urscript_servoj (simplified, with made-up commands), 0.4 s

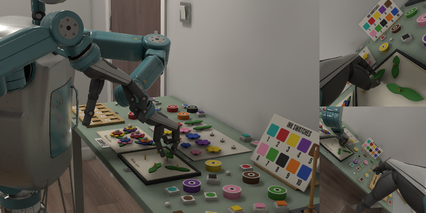R joints 106 98 -66 136 -76 74 -168, 361 -324 263, 0 0 -100, 86 50 0, 96, tips 15 -12 123, 21 106 124, 4 106 125. L joints 96 14 -108 117 50 -104 136, 443 67 39, 3 2 -100, -87 -50 -4, 5, tips 15 -32 124, 15 -61 125, 7 -44 73. Torso joints 243. Base. Camera 562 -1302 564, -10 96 -27, 99 10 0
right: servoj([1.8441, 1.7070, -1.1491, 2.3760, -1.3242, 1.2900, -2.9396])
right: rq_move(0)
right: set_thumb([0.015, -0.012, 0.123])
right: set_index([0.021, 0.106, 0.124])
right: set_middle([0.004, 0.106, 0.125])
left: servoj([1.6769, 0.2461, -1.8934, 2.0442, 0.8693, -1.8077, 2.3699])
left: rq_move(241)
left: set_thumb([0.015, -0.032, 0.124])
left: set_index([0.015, -0.061, 0.125])
left: set_middle([0.007, -0.044, 0.073])
set_torso([0.243])
set_base([0.000, 0.000, 0.0000])

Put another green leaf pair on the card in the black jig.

left: servoj([1.6519, 0.2428, -1.9131, 2.0274, 0.8386, -1.7939, 2.3744])
left: rq_move(246)
left: set_thumb([0.015, -0.033, 0.124])
left: set_index([0.015, -0.060, 0.125])
